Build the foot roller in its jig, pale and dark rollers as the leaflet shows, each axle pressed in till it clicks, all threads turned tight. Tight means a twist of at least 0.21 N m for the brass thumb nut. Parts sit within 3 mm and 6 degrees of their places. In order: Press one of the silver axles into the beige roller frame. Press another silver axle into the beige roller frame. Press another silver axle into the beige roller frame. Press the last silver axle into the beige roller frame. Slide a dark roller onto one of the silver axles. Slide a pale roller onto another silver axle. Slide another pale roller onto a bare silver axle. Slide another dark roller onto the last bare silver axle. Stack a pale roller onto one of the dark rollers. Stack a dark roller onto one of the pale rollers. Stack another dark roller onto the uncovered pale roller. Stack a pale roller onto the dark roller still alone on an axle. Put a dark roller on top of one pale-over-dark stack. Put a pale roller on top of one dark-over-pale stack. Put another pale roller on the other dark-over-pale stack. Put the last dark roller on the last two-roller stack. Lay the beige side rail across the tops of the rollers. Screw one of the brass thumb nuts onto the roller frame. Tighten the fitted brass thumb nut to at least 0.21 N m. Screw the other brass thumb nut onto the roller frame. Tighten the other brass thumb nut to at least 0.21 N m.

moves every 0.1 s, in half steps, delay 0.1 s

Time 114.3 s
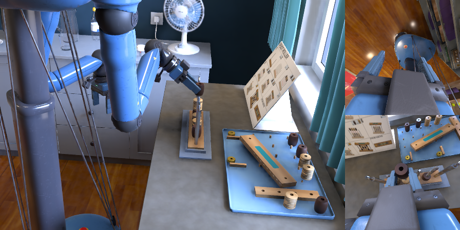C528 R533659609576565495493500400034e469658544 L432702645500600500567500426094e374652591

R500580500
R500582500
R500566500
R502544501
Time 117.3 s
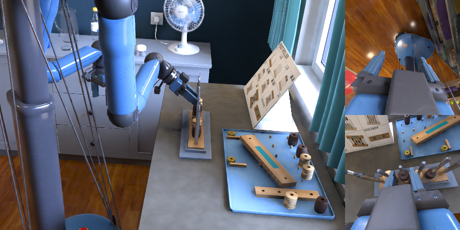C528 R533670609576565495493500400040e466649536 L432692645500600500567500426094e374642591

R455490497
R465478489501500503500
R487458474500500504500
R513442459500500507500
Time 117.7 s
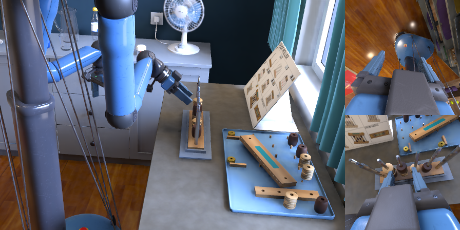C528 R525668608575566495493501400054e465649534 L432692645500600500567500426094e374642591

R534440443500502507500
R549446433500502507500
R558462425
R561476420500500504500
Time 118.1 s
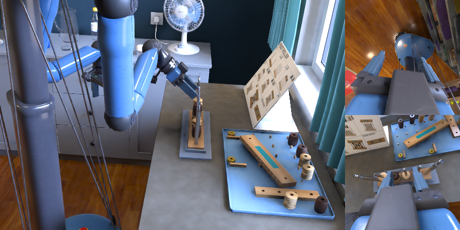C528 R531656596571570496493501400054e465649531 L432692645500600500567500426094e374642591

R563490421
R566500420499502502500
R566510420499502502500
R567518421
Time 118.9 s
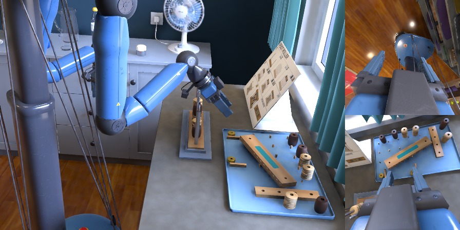C528 R561658558568573495493500400054e458649525 L432692645500600500567499426094e374642591

R566536427500502500500
R567534426
R567534426
R567534426499500502500
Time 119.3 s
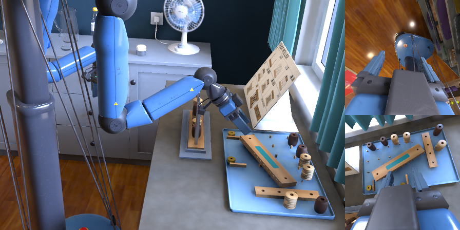C528 R573665544567574495492501400054e461649528 L432692645500600500567499426094e374642591

R567534426
R567532426
R567530426
R567530426501500503500
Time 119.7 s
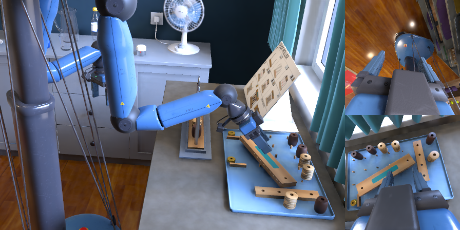C528 R588672527567574495492500400054e471649529 L432692645500600500567499426094e374642591

R567528426
R568526424499500502500
R568526424
R567524426501500503500
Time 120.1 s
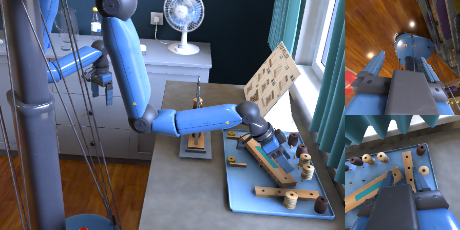C528 R602678510566575496493500400054e486646525 L432692645500600500567499426094e374642591

R565522429
R559518435499500502500
R546514450
R531508467499500502500
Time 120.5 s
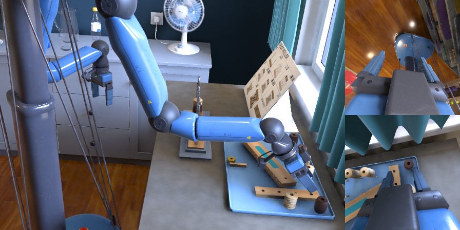C528 R618684492565576496493500400054e504639517 L432692645500600500567500426094e374642591

R516504484
hold
hold
hold
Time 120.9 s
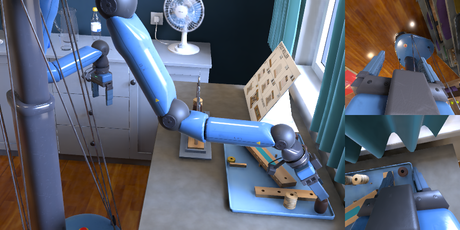C528 R621684489564577496493500400054e507637515 L432692645500600500567500426094e374642591

hold
R507514500
R513526501
R516534500
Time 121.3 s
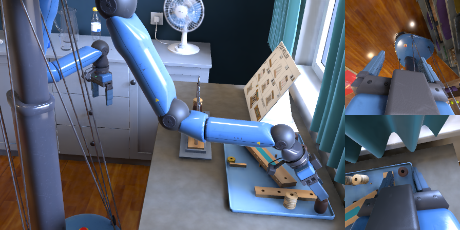C528 R621687489564577496493500400054e508636515 L432692645500600500567500426094e374642591

R519538500500502500460
R518536501500502500460
R513526501500500500460
R506514501
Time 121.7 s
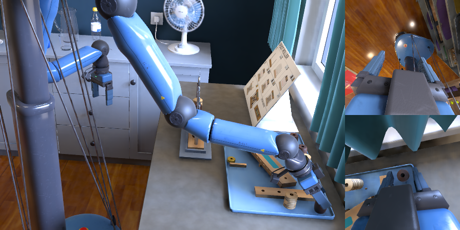C528 R625694489564577495492500400053e512634514 L432692645500600500567500426094e374642591

R502502501500500500461
hold
hold
hold
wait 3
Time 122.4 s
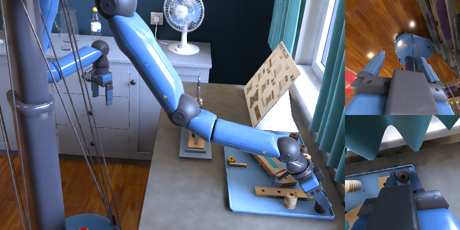C528 R626695489564577495492500400036e513633514 L432692645500600500567500426094e374642591

R500482500
R497460501
R492436509
R482426522
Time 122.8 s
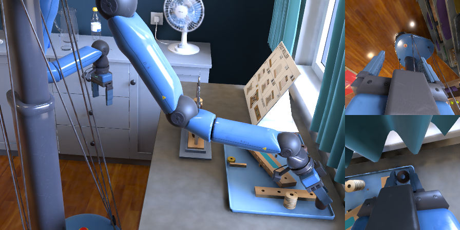C528 R626690490564577495492500400036e512634514 L432692645500600500567500426094e374642591

R463436543
R447452562
R438464573
R436472576
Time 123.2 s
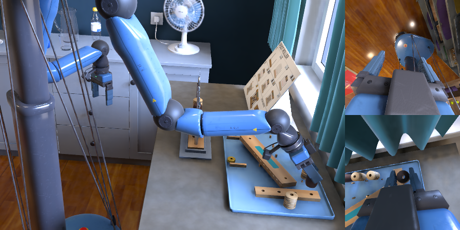C528 R617677500564577495492500400036e503640519 L432692645500600500567500426094e374642591

R433474579
R433474579
R433474579
R434476577
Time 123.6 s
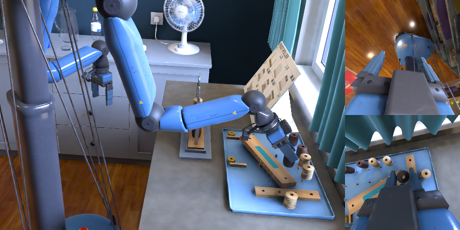C528 R602671518564577495492500400036e489646526 L432692645500600500567500426094e374642591

R435476578
R435474578
R434474580
R433474579
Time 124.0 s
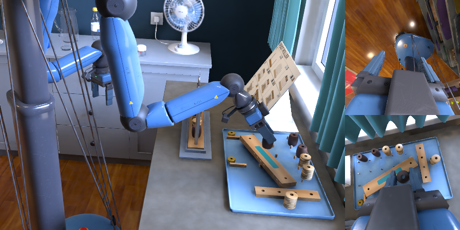C528 R588665535564577495492500400036e477648530 L432692645500600500567500426094e374642591

R433474579
R435476578
R435476578
R434474580
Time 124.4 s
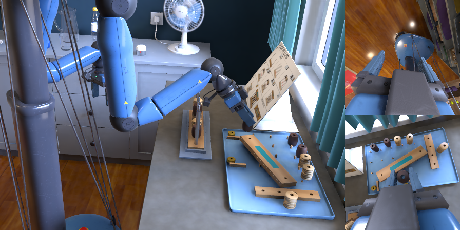C528 R573659552564577495492500400036e469649530 L432692645500600500567500426094e374642591

R434474580
R434474580
R433474579
R434474580
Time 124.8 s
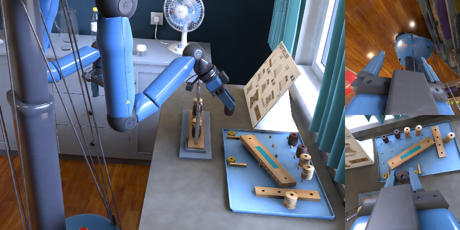C528 R559653569564576495492500400036e467649530 L432692645500600500567500426094e374642591

R435476578
R440478574
R453482560
R464486546
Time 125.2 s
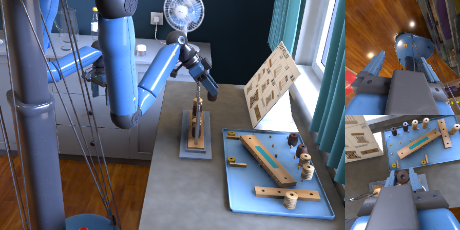C528 R545648586564576495492500400036e469649535 L432692645500600500567500426094e374642591

R469488537
R470490536
R473500533
R479508527
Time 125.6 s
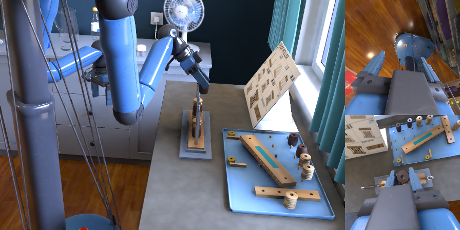C528 R538646594564577495492500400036e470648540 L432692645500600500567500426094e374642591

R489508514
hold
hold
hold
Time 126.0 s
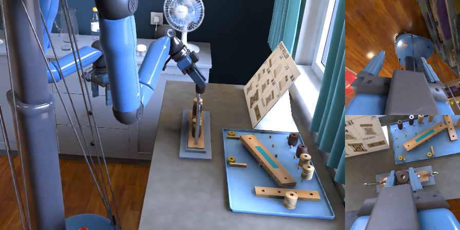C528 R536647597564577495492500400036e470648541 L432692645500600500567500426094e374642591

hold
R497514498
R492528498
R494534499
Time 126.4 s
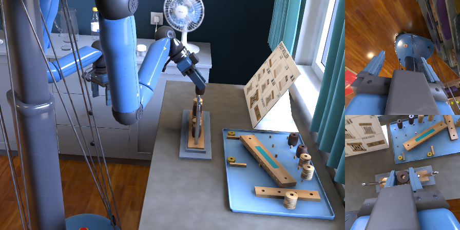C528 R536649596564577495492500400036e470648540 L432692645500600500567500426094e374642591

R498536499
R500552500
R500572500
R500580500
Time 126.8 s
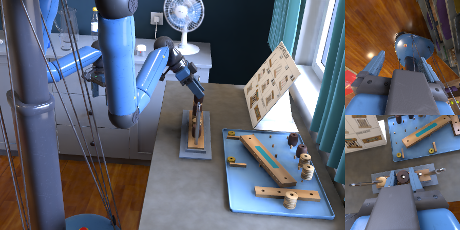C528 R535660596564577495492500400036e467649535 L432692645500600500567500426094e374642591

R498580499
R498562499
R500542500
R500520500
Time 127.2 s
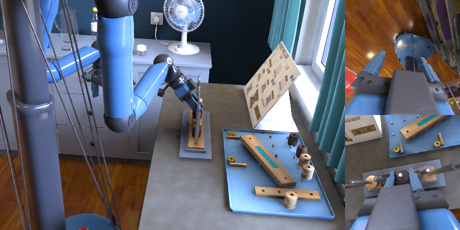C528 R535675596564577495492500400036e464649529 L432692645500600500567500426094e374642591

hold
hold
hold
R500500500501500498510
R500500500501500498503
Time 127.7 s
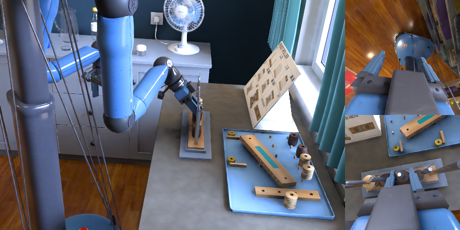C528 R535677596564577495492500400036e464649529 L432692645500600500567500426094e374642591

hold
R500498500
hold
hold
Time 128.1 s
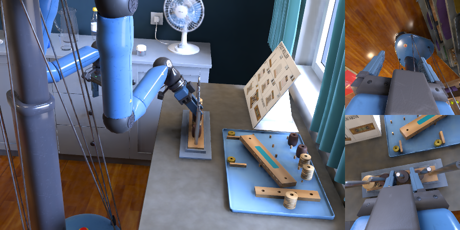C528 R535677596565576495492500400039e464649528 L432692644500600500567500426094e374642591

hold
hold
hold
hold
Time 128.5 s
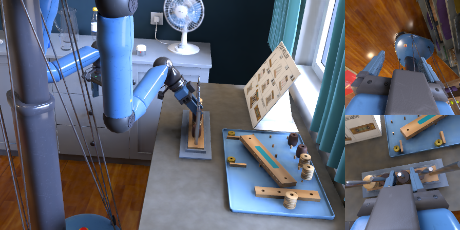C528 R535677596565576495492500400039e464649529 L432692645500600500567500426094e374642591

hold
R486486501
R469472501
R459456499
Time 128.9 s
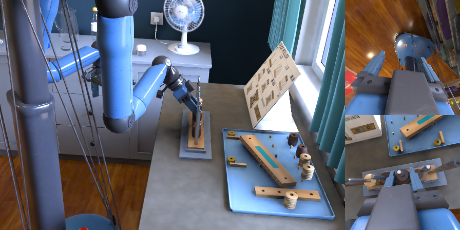C528 R533675596565576495493500400039e464649528 L432692645500600500567500426094e374642591

R459442494499500502515
R479426481501500503500
R503418467501498503500
R527426451
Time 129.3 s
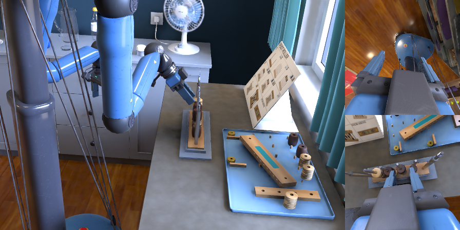C528 R527658592563577496493501400039e464649528 L432692645500600500567500426094e374642591

R544438438499500502500
R553458427499500502500
R557478420499498502500
R560496417
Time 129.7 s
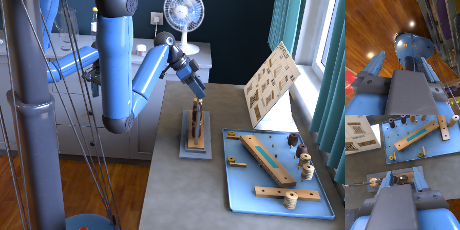C528 R536649579562578497494501400054e463649527 L432692645500600500567500426094e374642591

R560510417
R559524419
R560532422
R560538422499500497500
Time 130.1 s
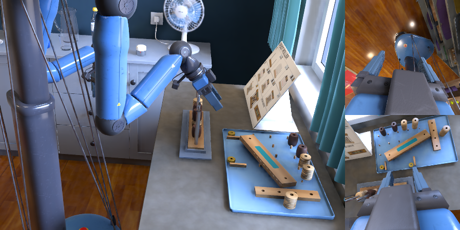C528 R549652561562579497495500400054e458649524 L432692645500600500567500426094e374642591

R556544424
R555548426
R557548427
R558548425499500497500
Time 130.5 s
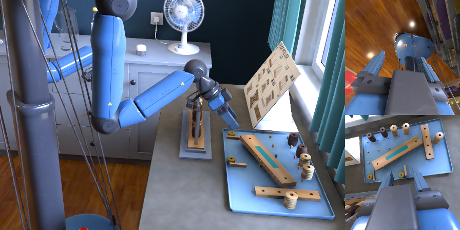C528 R562662544562578497495500400054e455649525 L432692645500600500567499426094e374642591

R558548425
R556546424
R559544423499502497500
R559542423
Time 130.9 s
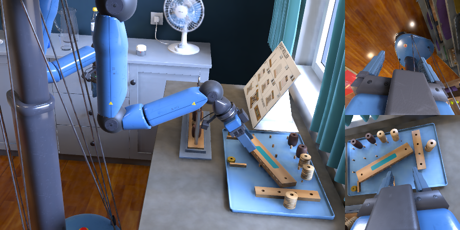C528 R574671527563577497495500400054e459649528 L432692645500600500567499426094e374642591

R559540423
R560536422
R560534422500502500500
R558528425
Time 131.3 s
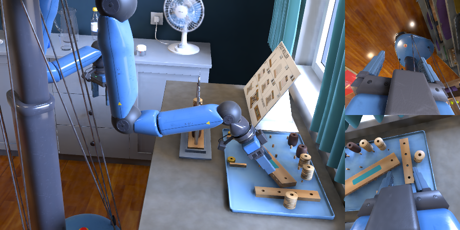C528 R587680510564577497495500400054e470649527 L432692645500600500567499426094e374642591

R555522430
R543514447500502500500
R529508463
R513502482
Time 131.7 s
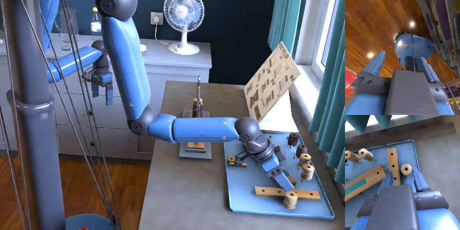C528 R598684496564577497494501400054e483647523 L432692645500600500567500426094e374642591

hold
R500498500
hold
R502502501
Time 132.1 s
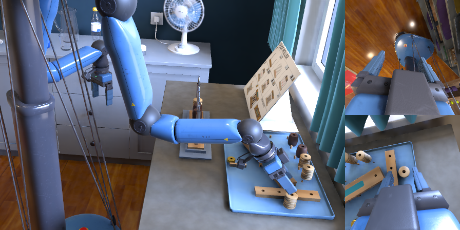C528 R598684495564577496494500400054e485646521 L432692645500600500567500426094e374642591

R505512499
R510526499498502499500
R514536499
R517540499499500502460
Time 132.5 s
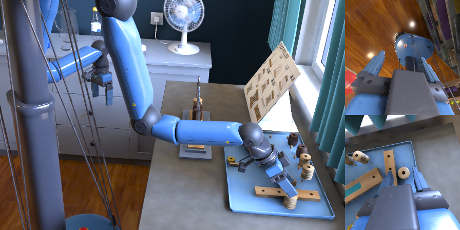C528 R600688494564576495493500400054e486646521 L432692645500600500567500426094e374642591

R515536497499500502460
R511526497498502499460
R504514498
R500504500500500500460
